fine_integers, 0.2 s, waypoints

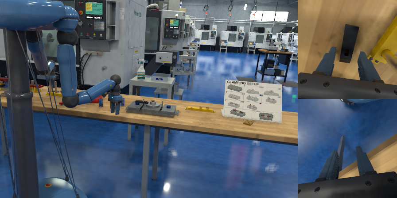R 387 -273 59, 0 0 -100, 0 100 0, 38. L 416 661 47, 0 0 -100, -71 -70 0, 50. Base. Camera -652 -1473 600, 73 63 -27, 66 -74 5
38735,-27292,5881,48,31404,-8,3845,41604,66060,4682,29000,-12076,-28,4988,0,0,0

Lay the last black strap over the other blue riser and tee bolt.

38637,-27207,5957,48,31393,-21,3845,41413,66228,2556,29019,-12087,0,4988,0,0,0
